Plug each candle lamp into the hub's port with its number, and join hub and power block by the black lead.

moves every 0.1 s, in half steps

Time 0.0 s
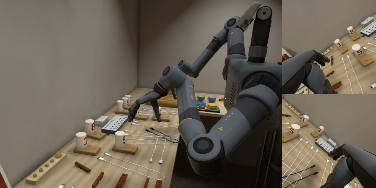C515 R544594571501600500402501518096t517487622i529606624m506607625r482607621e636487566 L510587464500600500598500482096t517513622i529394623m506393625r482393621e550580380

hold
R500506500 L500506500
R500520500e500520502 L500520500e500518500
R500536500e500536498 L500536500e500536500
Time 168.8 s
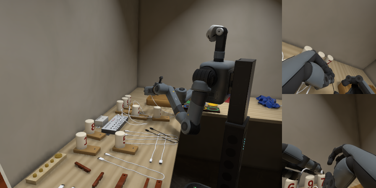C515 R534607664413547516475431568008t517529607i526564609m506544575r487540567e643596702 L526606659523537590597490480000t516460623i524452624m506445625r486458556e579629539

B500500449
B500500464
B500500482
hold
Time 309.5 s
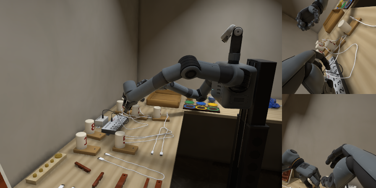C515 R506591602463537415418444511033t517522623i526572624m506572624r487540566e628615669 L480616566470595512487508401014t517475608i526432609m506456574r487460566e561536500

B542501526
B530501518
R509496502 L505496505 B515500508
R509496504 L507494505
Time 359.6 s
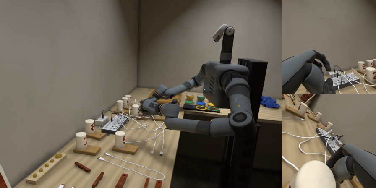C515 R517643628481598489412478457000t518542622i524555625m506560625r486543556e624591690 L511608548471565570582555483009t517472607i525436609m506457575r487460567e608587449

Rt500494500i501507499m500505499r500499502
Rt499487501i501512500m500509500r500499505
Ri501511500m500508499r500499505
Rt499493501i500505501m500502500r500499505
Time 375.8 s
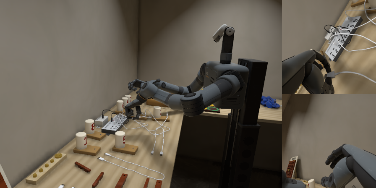C515 R495590596468537413418444507034t516522623i526572625m506572625r487540566e608610674 L492625551492596472593497463003t516468606i525442609m506455563r487458557e563575475

L515484521515460542500
L515482521519464539500
L516484519525470538500
L516484517535482537500e526534488
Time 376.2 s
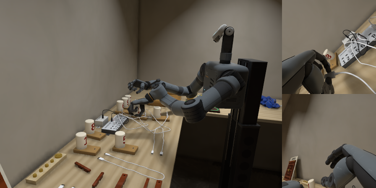C515 R495590596468537413418444507034t516522623i526572625m506572625r487540566e608610674 L494620556470594481595528491003t516468606i525442609m506455563r487458557e565583477

R502500498 L518484515543490538500e537532473
R510504490 L517484513548494539500e541534474
R520506479 L518484515548496539500
R529508473 L516484517547496537500
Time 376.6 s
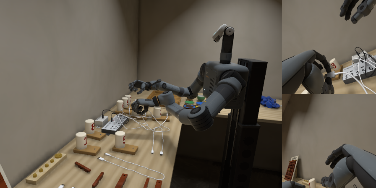C515 R497591594468537413418444507034t516522623i526572625m506572625r487540566e609612672 L497616560445583509583554510003t516468606i525442609m506455563r487458557e573591472

R534512468 L516484519547496537500
R539516463 L517484523543496536500e526538506
R538518459 L515484523540496532500
R530526461 L513484522535498527500
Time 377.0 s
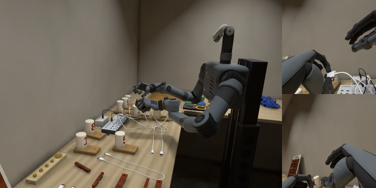C515 R505594586467537413418444507034t516522623i526572625m506572625r487540566e616620663 L500611565425559530567567532003t516468606i525442609m506455563r487458557e579599473

R522534462 L513486520528498523500
R510538469 L509492512515498513500
R499538478 L503498505505500505500t503492497i499510493r500499499
R494536483
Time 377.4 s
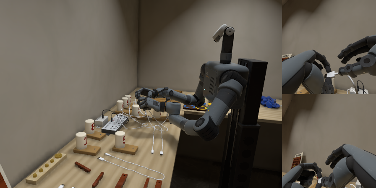C515 R507601580467537413418443507034t516522623i526572625m506572625r487540566e619623658 L502609568419546537559569541003t516468606i525442609m506455563r486457557e581603476

R495530485
R498516490
hold
L500498500
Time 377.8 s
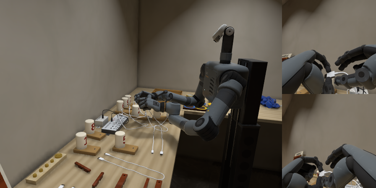C515 R506605578467537413418444507034t516522623i526572625m506572625r487540566e619624656 L502609568419547537559569541003t517468606i525442609m506455563r486457556e581603476

hold
hold
hold
R499500496495506487500t500502500i500498500
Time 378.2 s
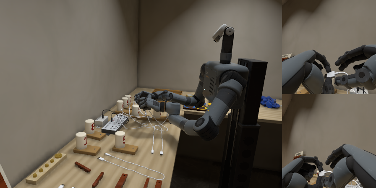C515 R506605578467537413417445508033t516522623i526572625m506572625r487540566e619624656 L502609568419547537559570541003t517468606i525442609m506455563r486457556e581603476

R500498492490510474500t501509499i500494499m500496499r500500499
R500498492486514466500t500503500i500497500m500498500r500500501
R500498492485516460500t501506499i500496499m500497499r500501500e516520415
R498500492484518454500t501515496i499492498m500492498r500501498e506512433
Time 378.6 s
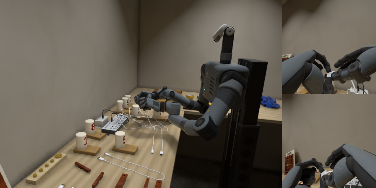C515 R506605576468536412407471522023t517528623i525567624m506569624r487541566e624629639 L502609568419547537559570541003t517468606i525442609m506455563r486457556e581603476

R498500492483518453500t500501500i500499500m500499500r500501500e493506452
R498500492484518456500t499494501i500503501m500501501r500499501e484502475
R498500492486516464500e478500495
R498502490490512474500t500495501e479500498
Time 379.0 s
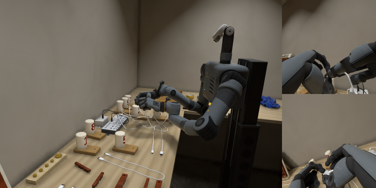C515 R506605575468536412407502536024t516526623i525567625m506568624r487540567e621630632 L502609568419547537559569541003t517468606i525442609m506455563r486457556e581603476

R497502488494506481500t500502501i500497500m500498500e483500496
R498502490t500505500i499495500m500495500e488500494
R499500496499502496500t500505500i499494500e496500499
Rt500505500i499494500m500495500
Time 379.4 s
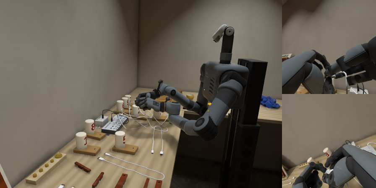C515 R505606573468536412408510538015t517530623i525562625m506563624r487540567e619630631 L502609568419547537559569541003t517468606i525442609m506455563r486457556e581603476

Rt500504500i499494500m500495500
Rt500504500i499494500m500495500
Rt500504500i499493499m500495500
Rt500504500i499492499m500495500
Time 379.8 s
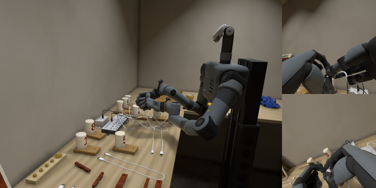C515 R505606573468536413408510538005t517535624i524557625m506557625r487540567e619630632 L502609568419547537559569541003t517468606i525442608m506455563r486457556e581603476

Rt500504500i499492499m500495500
Rt500505500i499492499m500495500
Rt500502499i499494498m500499499
Rt501514495i499489496m500493496r500500499
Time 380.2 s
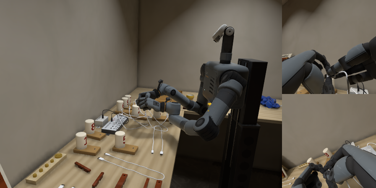C515 R505606573468536413408509538001t517537624i524553626m506555625r487540567e619630632 L502609568419546537559569541003t517468606i525442608m506455563r486457556e581603475

Rt503526489i499483493m500487493r500500497
Rt504532485i499482492m500483491
Rr500500497
Rr500500497
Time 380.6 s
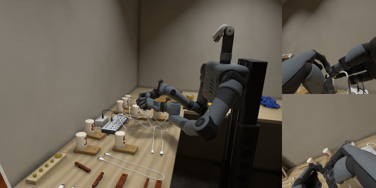C515 R505606573468536413408510538000t517540623i524550625m506554625r487540563e619630632 L502609568419546537559569541003t518469607i525443608m506455563r486457556e581603475

Rr500500497
Rr500500497
Rr500500497
L500500500
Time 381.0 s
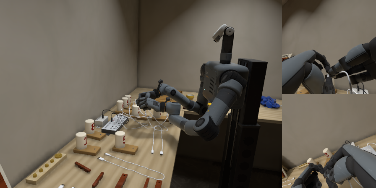C515 R505606573467536413408510538000t517540623i524550625m506555625r487540559e619630632 L502609568419546537559569541003t518469607i525443608m506455563r486457556e581603476

Rr500501498
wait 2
Rr500501499 Lt501492498i499508495
Lt501497499i500503498
Lt500501500i500499500
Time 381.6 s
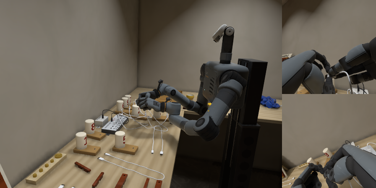C515 R505606573468536413408510538000t517540623i524550625m506555625r487542557e619630632 L502609568419546537559569541004t518469607i525443608m506455563r486457556e581603475

Rr500501499
Lt500502500i500498501
Lt500502500i500497501
Lt500505501i501494501m500500501r500500501
Lt500504500i501491501m500501505r500501504
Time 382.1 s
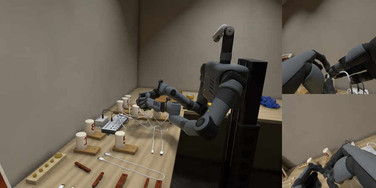C515 R505606573468536413408510538000t517540623i524550625m506555625r486543556e619630632 L502609568419546537559569541007t518472607i525441607m506455563r486457556e581603475

Lt500501500i501490501m500502507r500503506
Li501492502m500501507r500502507
Lt499499500i500494502m500500506r500501506
Rt503525489i499487494m500486493 L505496495i500498501m500499504
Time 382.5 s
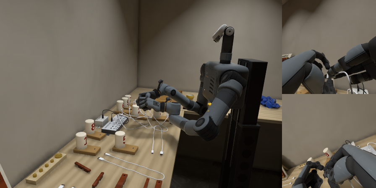C515 R506606573468536412408510538000t517540623i524549624m506555625r486543556e619630632 L502609568419546537559569541014t518474607i526430609m506457572r487459564e581603475

Rt503521491i499489495m500488494 L514494489i500502500m500499503r500500502
L520490481i500504500
L525488476m500500501
L518490482
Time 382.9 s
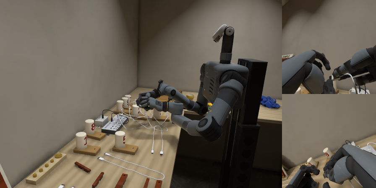C515 R506606573468536412408510538000t517540623i524549624m506555625r486543556e619630632 L506607565420547537559569541013t517474607i526433609m506456575r487459566e584602471

R500500500 Lr500500501
hold
hold
L500500500
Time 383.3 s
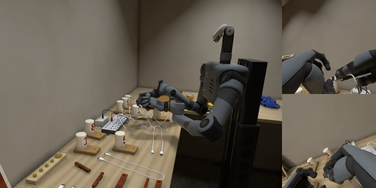C515 R505606573468536412408510538000t517540623i524549624m506555625r486543556e619630632 L507607564419547537559569541012t517474607i526434609m506456575r487459567e585601471

B495500508
B485500525
R503498497 L503498497 B475499543
R509494494500498502500 B469499552
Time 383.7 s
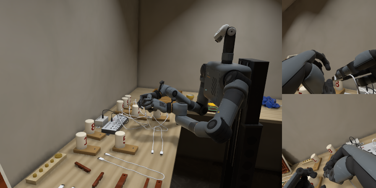C515 R510606564474536410406510531000t517540623i524549624m506555625r486543556e620630630 L512607555417547531556569545012t517474607i526434609m506456575r487459567e597601467

B470499548
B478499535
B490500516
R489506507 L489506505
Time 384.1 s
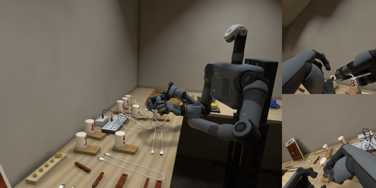C515 R524605549485536408402509520000t517540623i524549624m506555625r486543556e623630628 L527606540414546522550570551012t517474607i526434609m506456575r487459567e619601463

hold
hold
hold
hold
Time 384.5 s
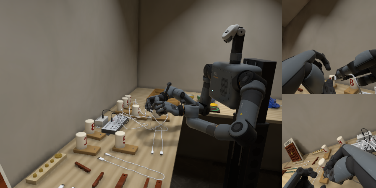C515 R522606551484536408403509520000t517540623i524549624m506555625r486543556e623630628 L525607542414547522551570551012t517474607i526434609m506456575r487459567e617601463

R502500500500502500500
R498502500
hold
hold
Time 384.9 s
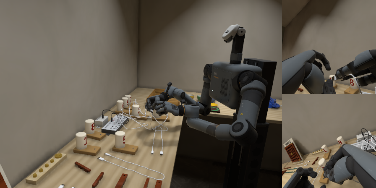C515 R522606551483536408403509521000t517540623i524549624m506555625r486543556e623630628 L525607542414547522551569551012t517474607i526434609m506456575r487459567e618601463

R477504509509496502500e463494527 L496500493
R449512518520494506500e431486542 L488500484
R426516525531490510500 L479502480
R418518527539488510500t503523490i499488495m500487493 L477504480
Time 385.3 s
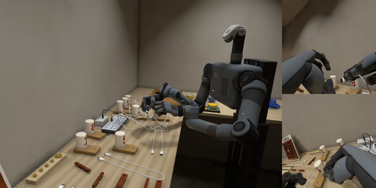C515 R513609554486547413401503517000t517540623i524549624m506555625r486543556e611627635 L523607539414547522551570551012t517474607i526434609m506456575r487459567e618600462

R418516528546486512500 L478504474
R420514526551484515500t503525489i499486494m500485493 L477502472
R420512526555482516500t504528487i499485493m500484492 L477502470
R423514523554482515500t504530486i499484493m500483491 L475502471
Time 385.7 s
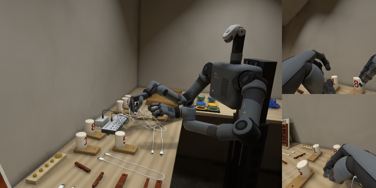C515 R495613560490575435401489503000t517540623i524549624m506555625r486543556e590617642 L518607533414547522551569551012t517474607i526434609m506456575r487459567e619598460

R423516523553484515500 L475502471e498484490
R423516523554484515500 L477502472e498484490
R423516523555482516500 L480502474500498500500e498488492
R421518524551482515500 L483502477
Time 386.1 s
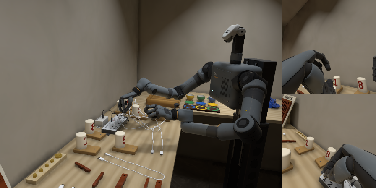C515 R479618566487594468403481482000t516540623i524548624m506555625r486543556e575603642 L512608527414546522551569551012t517474607i526434609m506456575r487459567e618595458

R423526523546484514500 L484502481
R429532522539488512500 L486502483
R446544516531490510500 L492500490
R465556510520494508500
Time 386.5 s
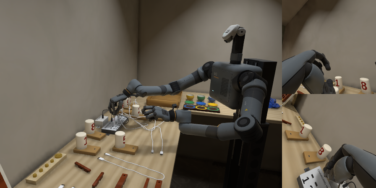C515 R463625571482598495408481467000t516540623i524548624m506555625r486543556e566595636 L509608523414547521550569551012t517474607i526434609m506456575r487459567e618594457

R484558503509496504500
R496548501
R502528500t504528487i499486494m500484492
Rt504522491i499489496m500487494
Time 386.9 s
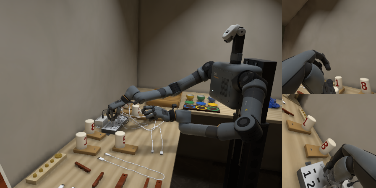C515 R461635572480598499409481464000t516540623i524548624m506555625r486543556e567596633 L509608524414547521550569551012t517474607i526434609m506456575r487459567e618594457

hold
hold
R500500500t503523490
hold
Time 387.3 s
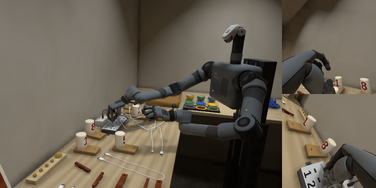C515 R461635572480598499409481464000t516539624i524548624m506554626r486543556e567596633 L510608524414547521550569551012t517474607i526434609m506456575r487459567e618594457

R502504500500502498500
R504510499
R504512499501502496500
R504512499
